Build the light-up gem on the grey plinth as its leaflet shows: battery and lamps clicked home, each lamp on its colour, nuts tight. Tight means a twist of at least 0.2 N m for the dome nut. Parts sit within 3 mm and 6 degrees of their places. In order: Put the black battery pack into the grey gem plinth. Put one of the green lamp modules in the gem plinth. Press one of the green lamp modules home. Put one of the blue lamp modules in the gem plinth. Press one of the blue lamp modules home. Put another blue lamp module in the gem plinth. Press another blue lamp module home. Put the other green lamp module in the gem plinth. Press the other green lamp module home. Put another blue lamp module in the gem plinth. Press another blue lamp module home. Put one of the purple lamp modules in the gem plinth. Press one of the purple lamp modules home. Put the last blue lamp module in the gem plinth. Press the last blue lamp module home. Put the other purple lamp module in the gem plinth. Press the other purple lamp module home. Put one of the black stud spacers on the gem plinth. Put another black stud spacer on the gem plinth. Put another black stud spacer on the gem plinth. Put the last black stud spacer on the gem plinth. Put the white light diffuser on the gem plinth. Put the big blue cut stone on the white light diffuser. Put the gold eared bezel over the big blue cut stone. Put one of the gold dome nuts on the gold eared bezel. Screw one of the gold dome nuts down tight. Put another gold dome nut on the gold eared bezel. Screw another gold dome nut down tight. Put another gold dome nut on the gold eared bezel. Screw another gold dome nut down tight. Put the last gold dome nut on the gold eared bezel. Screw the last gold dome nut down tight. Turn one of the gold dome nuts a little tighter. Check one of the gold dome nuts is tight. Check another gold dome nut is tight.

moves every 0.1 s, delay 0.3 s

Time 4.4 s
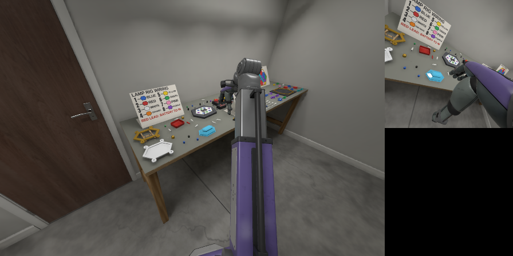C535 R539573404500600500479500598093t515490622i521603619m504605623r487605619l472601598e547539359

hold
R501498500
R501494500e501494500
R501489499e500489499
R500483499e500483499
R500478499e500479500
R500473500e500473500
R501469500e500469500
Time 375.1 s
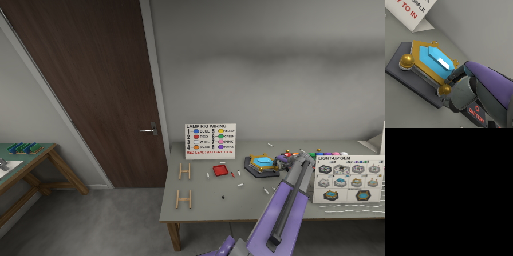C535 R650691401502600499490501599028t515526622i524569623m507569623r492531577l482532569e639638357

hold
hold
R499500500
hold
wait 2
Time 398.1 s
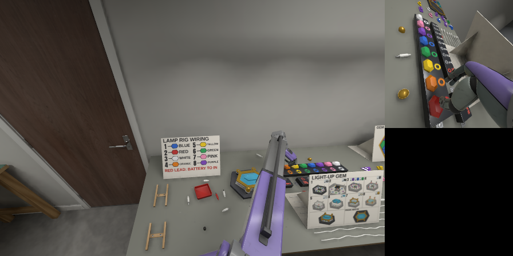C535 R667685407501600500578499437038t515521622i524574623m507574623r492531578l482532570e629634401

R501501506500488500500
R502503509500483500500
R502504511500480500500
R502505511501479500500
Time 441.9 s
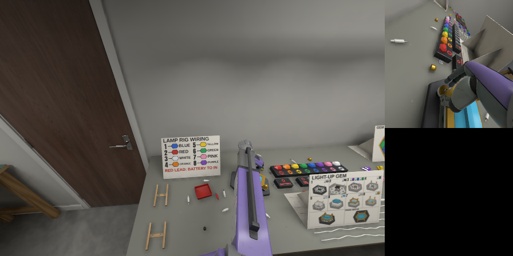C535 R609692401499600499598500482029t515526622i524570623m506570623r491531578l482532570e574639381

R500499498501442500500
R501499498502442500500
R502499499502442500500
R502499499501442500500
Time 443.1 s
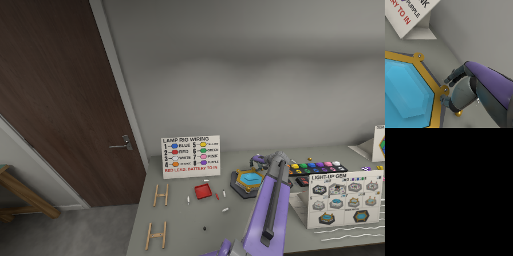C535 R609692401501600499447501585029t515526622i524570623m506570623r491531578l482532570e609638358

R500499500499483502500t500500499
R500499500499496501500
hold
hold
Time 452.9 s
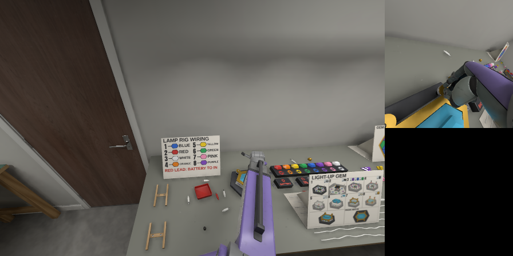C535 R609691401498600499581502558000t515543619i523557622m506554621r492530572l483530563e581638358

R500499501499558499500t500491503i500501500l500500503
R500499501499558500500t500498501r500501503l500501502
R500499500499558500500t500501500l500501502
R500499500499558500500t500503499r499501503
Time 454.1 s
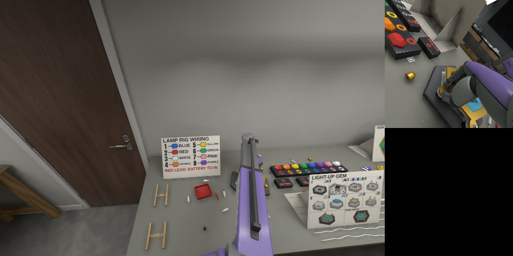C535 R609691401500600500541499409010t515535622i524560622m506560623r491532579l482532570e586639401

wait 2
R500494499
R500488499
R500479499
R500473500
R500474500
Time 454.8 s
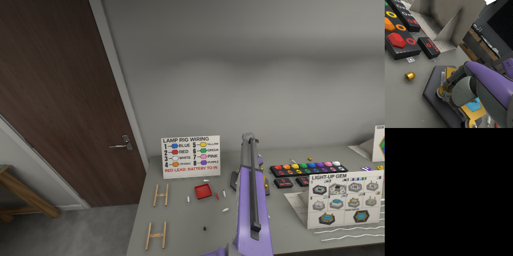C535 R609690401500600499541499409010t515535622i524560622m506560623r491532579l482532570e586638401

R500482499
R500490499
hold
hold
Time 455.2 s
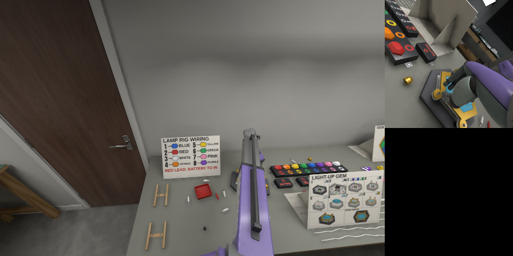C535 R609681401500600499541499409010t515535622i524560622m506560623r491532579l482532570e586631401

hold
Rt500499501i500502501
Rt500490503i500513502m499495497
Rt500478503i498527501m499484485
Rt500465501i495535497m500479473
Rt500467498i493528495m501483473
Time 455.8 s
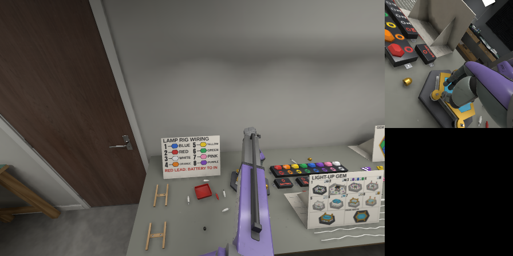C535 R609680401500600499541499409010t515535622i524561622m506560623r491532579l482532570e586629401

Ri495518495m501491478
Rt500488497i496508497
Rt500494499m500499495
Rt500496499m500500498
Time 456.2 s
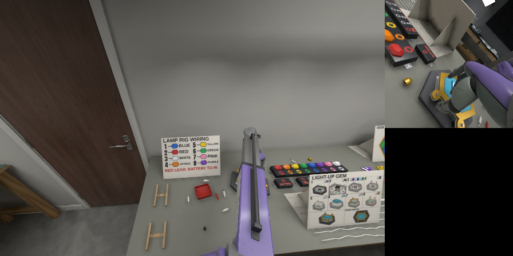C535 R609680401500600499541499409043t515508625i521591622m505541603r491532579l482532570e586629401

R501500500500498500500t500502500i500498501
R502501501500496500500t500507500i500494502
R505502502500492500500t500510500i500491503
R508503503501487500500t500511500i500491503
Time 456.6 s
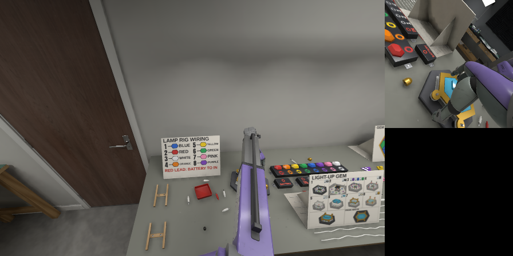C535 R609680401500600499541499409064t515490622i515603618m506536587r491532579l482532570e586629401

R510505503501482500500t500510500i500491502
R511505504500480500500t500511500i500490502
R512506504500480499500t500510500i500489501
R512505505500480499500t500508500i500489501
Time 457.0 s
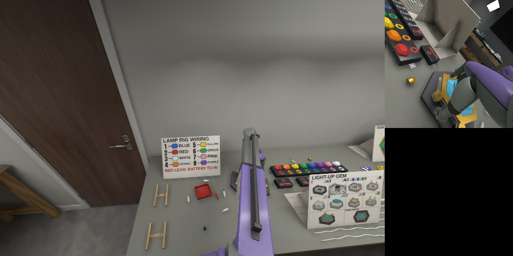C535 R611681402500600499550500413050t515500622i515595621m506536586r491532579l482532570e586630401

R512506505501480499500t500506500i499489500
R512505505500480500500t500504500i499494500
R512506504500480500500t500504500
R512506504501480500500t500506500i500497500
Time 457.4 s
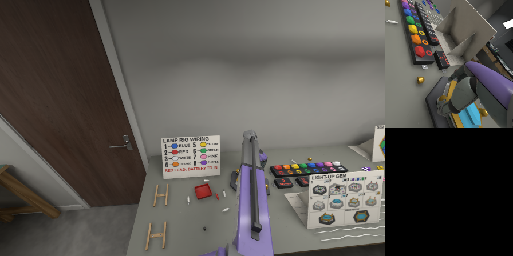C535 R615683403500600499569499427034t515511622i516583623m506536586r491532579l482532570e585632397

R512506504501480500500t500499500i500495500
R512506504501480500500t500504499i501489499m500499497r501499496l501500498
R512506504500480499500t500498500i500499500m500500501r500499499l500500501
R512506505501480499500t500502500i500503500m500500501
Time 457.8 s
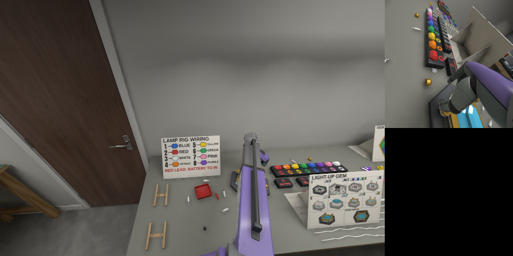C535 R620686406500600499586500448024t515517622i515576623m506536586r491532579l482532570e585634393

R512505505501480500500t500502500r500500501
R512506504501480500500l500501501
R512507504500480500500
R512509504500480500500
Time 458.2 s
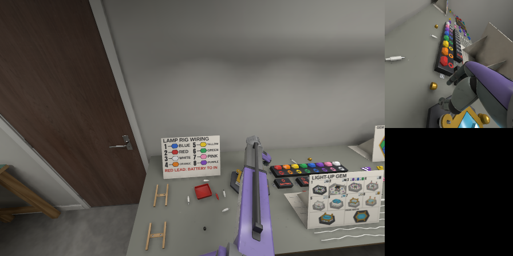C535 R625689408500600499597500476020t515519622i515571623m506536587r491531578l482532570e587636388

R510511504501483500500
R507512502501489500500
R503510501501494500500
hold
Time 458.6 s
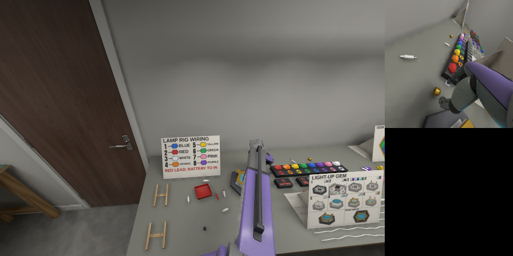C535 R630692410500600499600500503019t515521622i515573623m506536587r491531579l482532570e592639383

hold
hold
R500500499
hold
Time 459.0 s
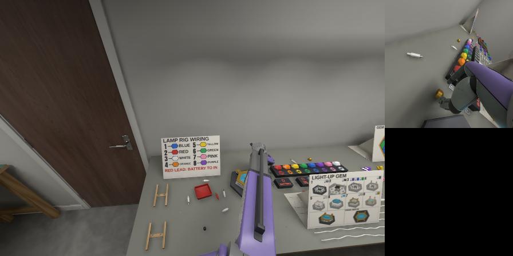C535 R632696411500600500599500514019t515521622i515573623m506536587r491531579l482532570e594642381

hold
hold
R500500499503500500500
R500501498507500501500
R500504497512500501500
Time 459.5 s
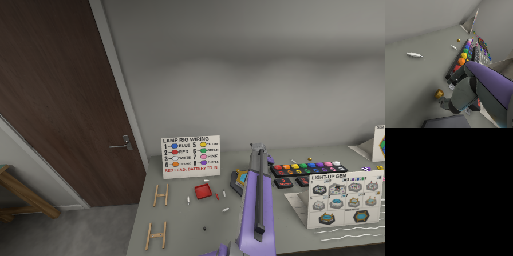C535 R632696411500600500599500514019t515521622i515573623m506536587r491531579l482532570e594642381

R500506496517500502500
R500507496520501503500
R500508495521501503500
R500509495521501502500
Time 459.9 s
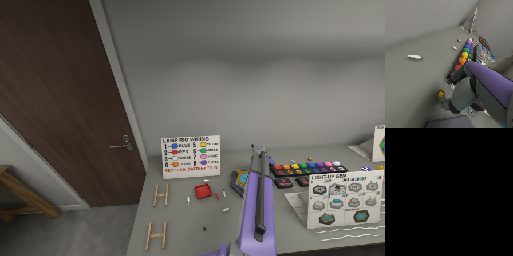C535 R632697411499599510599500514019t515521622i515573623m506536587r491531579l482532570e594643377

R499510496519500502500
R500511497514500502500
R500511498509500501500
R500512499
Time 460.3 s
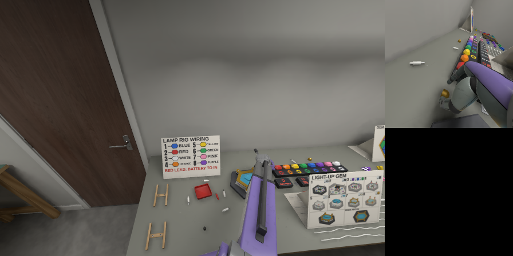C535 R632700410496593537599500513019t515521622i515573623m506536587r491531579l482532570e594649365

R500512499
hold
hold
hold
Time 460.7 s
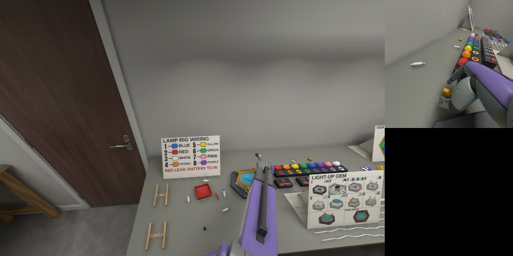C535 R632705410494588547599500513019t515521622i515573623m506536587r491531579l482532570e595655359

Rt500502500i500499500
R499500500t500505500i500496500
Rt500505500
Rt500505500i500496500
Rt500504500i500496500
R500499499t500504500i500496500
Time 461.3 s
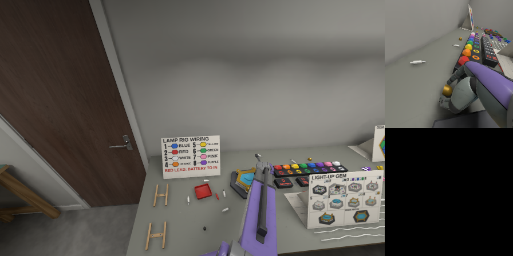C535 R632706410494588547599500513015t515524622i515571623m506536587r491531579l482532570e595657359

Rt500504500i500495500
Rt499504500i500495499
Rt500501500i500498500
Rt501506498i501495499m500500498r500499498l501500499
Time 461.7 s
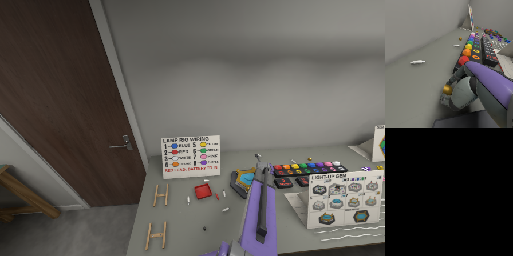C535 R632706410494588547599500513008t515529622i515567623m506536587r491531579l482532570e595657359

Rt501511496i501490498m500498496r500499496l501499496
Rt501513495i502488497m500498496l502499496
R500499500m500498496r500499496l502499496
R500495500m501498496r500499496l502500496
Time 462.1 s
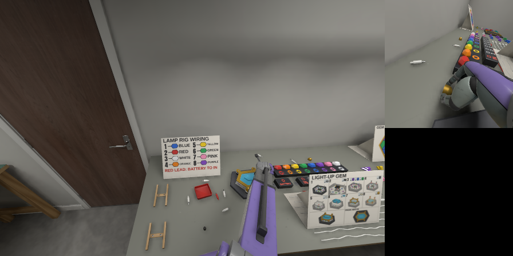C535 R632706410494588547599500513006t515530622i516565623m506536586r491531578l482532570e595657359

R500491500t501511497m501498496r500499496l501499496
R500488500498500500500m500499496r500499496l501499496
R500489500495499500500m500499496r500499496l500499496
R499492501490499499500i501489498m500499496r500499496
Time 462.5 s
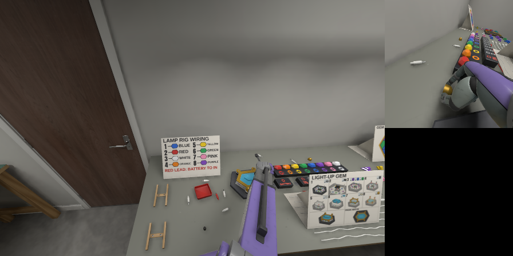C535 R632705410494588547599500513003t515531621i516565622m507533581r492530573l484531564e595657359

R499495502486498498500m500499496r500499496l500500498
R499496503482497497500m500499496r500499496l500501498
R500497503480497497500
R500497504480497496500t502511496m500500497r500500497
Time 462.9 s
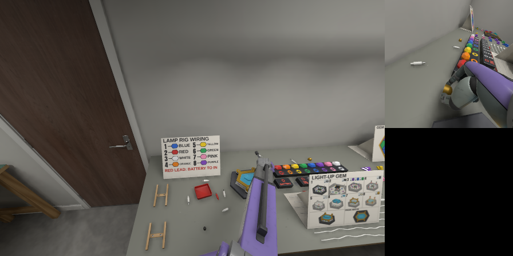C535 R632702410495592539599500514003t515531622i516565623m507532576r492529569l483530559e595652362

R499497504480497496500
R499498503480497496500
R499497503479497496500m500501498r500501497
R499498504479497496500
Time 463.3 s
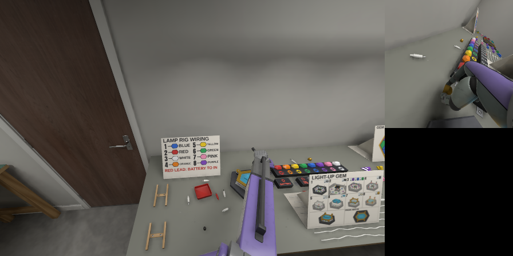C535 R632701411498599514598499518002t515530622i515565623m507532572r492528566l483531557e594648372

R499498504480497496500
R498499503480497496500
R498499503480497495500
R499500503480497495500
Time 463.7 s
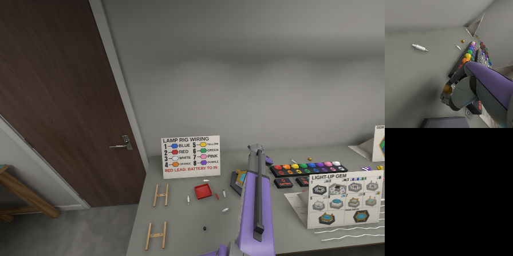C535 R632701411503599487598500522003t516530622i515565623m507533570r492529565l483531557e593647384

R499500503480497495500
R499500502480497495500
R499500502480497494500
R499500503481497494500
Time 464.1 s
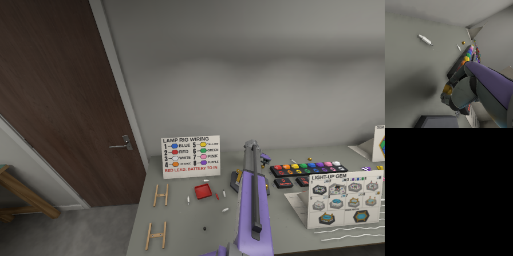C535 R631701411510592462597500526003t516531621i515565623m507533570r492529564l483531557e591648396

R499501502482497494500
R498501502482497494500
R498501501483498495500
R499500501487498496500
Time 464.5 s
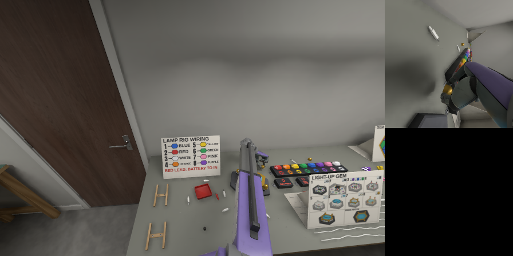C535 R631700411519578440596500529003t516531621i515565623m507533570r492529564l483531557e588653406

R500500500491499497500
R500500500495499498500
hold
Rt500511497i502488498
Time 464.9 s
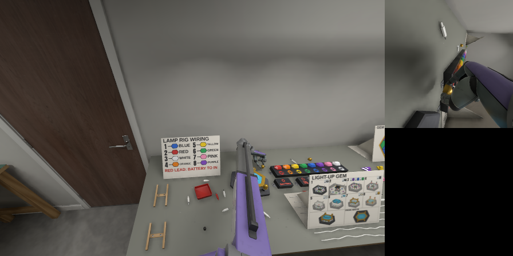C535 R631700412525563426595500533003t516531621i515565623m507533570r492529564l483531557e585660413

hold
hold
hold
hold
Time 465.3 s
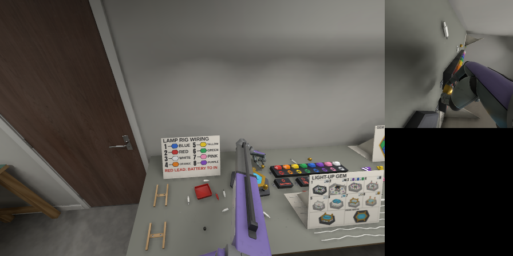C535 R631700412526560425594500533003t516530622i516564622m507533570r492529564l483531557e585662415

R500499498
hold
hold
hold
hold
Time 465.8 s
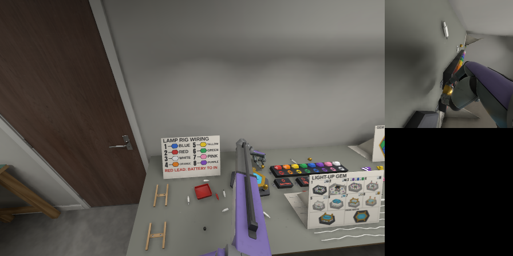C535 R631700412526560425594500533004t515529622i516563622m507533570r492529564l483531557e585661415

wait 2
R500504499
R500509499t502512496i501491498
R500514499
R500515500
R500513500
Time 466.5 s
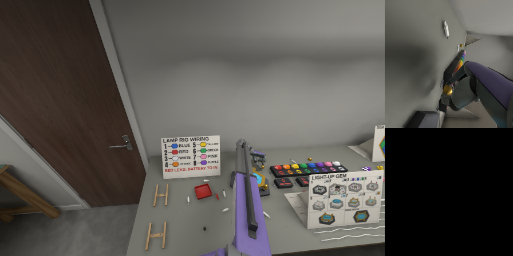C535 R631702411526560425594500533004t515529622i516563622m507533570r492529564l483531557e585662415

R500509499
R500504499
hold
hold
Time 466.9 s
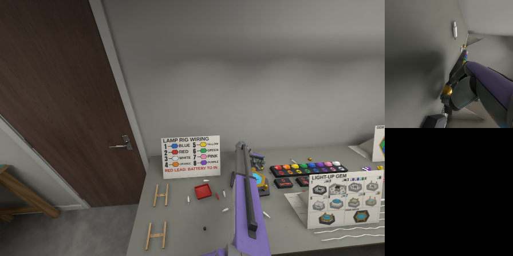C535 R631707412526560425594500533004t516529622i516563622m507533570r492529564l483531557e585667415

Rt502509497i501493498
Rt500503499i500498499r500500499
Rt500499500i500501500r500501500l501500500
Rr499500500l500500499
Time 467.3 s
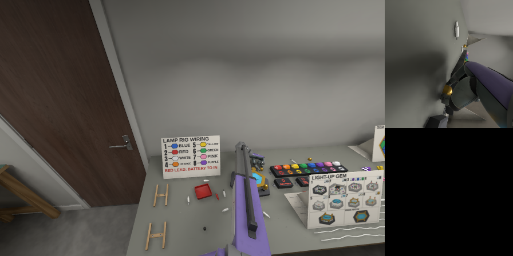C535 R631708411526560425594500533004t515529622i516563622m507533570r492529564l483531557e585668415

Rt500499500r500500499l499500500
Rt500499500i500501500r500500499l500500501
Rt500497500i499503501l500500501
Rt500493500i499508501m500500504r500500503l501500504
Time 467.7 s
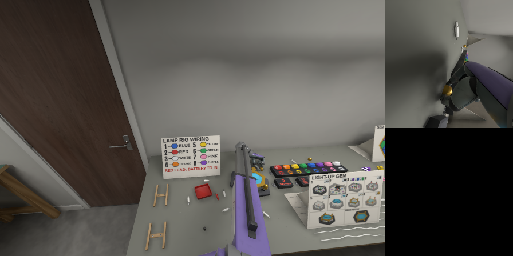C535 R631708411526560425594500533006t515528622i516565623m507533570r492529565l483531556e585668415

Ri499508500m500501505r499501507l500500504
Rt500497500m500502511r499500505l500500509
Ri500502500m500501506l500499507
Rm500501504r500501503l500501508
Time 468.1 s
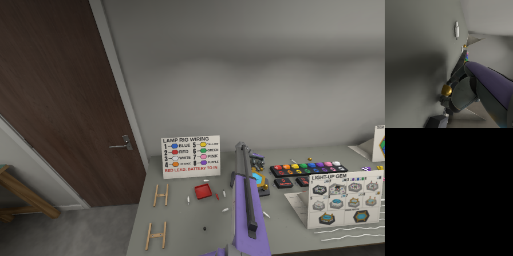C535 R631708411526560425594500533013t515523622i515570623m507533572r492529566l483531558e585668415

Rm499501503r500501503
Rr500501503l500502505
Rm500501503r500501503l500501502
Rm500501503r500501503l500501502
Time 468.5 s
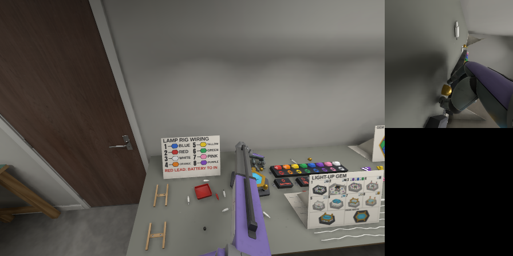C535 R631708411526560425594500533017t515521622i515573623m507534580r492530573l482531566e585668415

R499498499m500501503l501501502
R499492499m500501503
R500485499
R500478499504500502500m500501502
R500477498509500503500
R500479498515500505500m500500501
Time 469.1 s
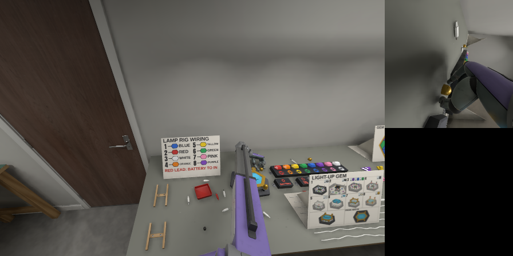C535 R631707411526560425594500533018t515521622i515573623m506536585r492532578l482532570e585667415

R501484497517500506500
R501487497519500507500
R501489496519500507500
R501490497519501506500
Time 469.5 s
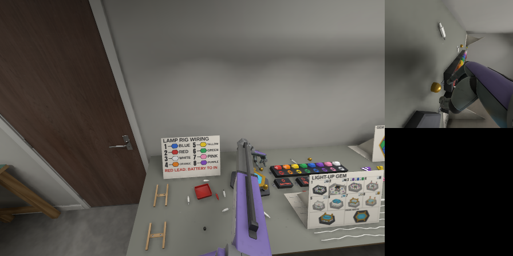C535 R631700411524568431594500533018t515521622i515573623m506537587r492532578l482532570e586657411

R501490496519501506500
R501490496519500506500
R501490496520500507500
R501491497519500507500
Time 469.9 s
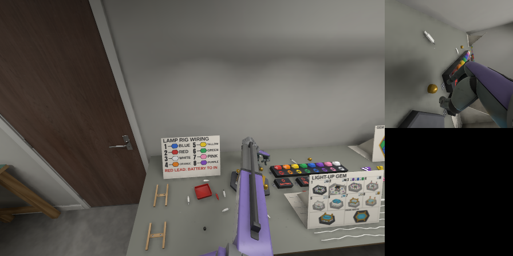C535 R631696411517585451594500533018t515521622i515573623m506536587r492532578l482532570e589647401

R501491496519500507500
R501491496519500506500
R501491496518500505500
R500494497514500504500
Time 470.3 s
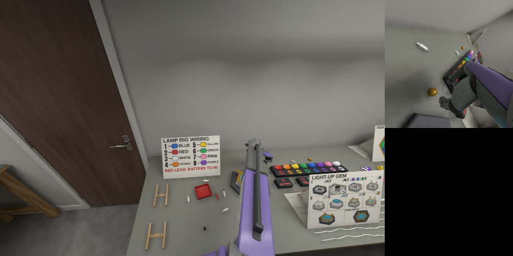C535 R631693411509596474595500532018t515521622i515573623m506536587r492532578l482532570e592641389

R500496498509500503500
R500498499505500502500
hold
hold
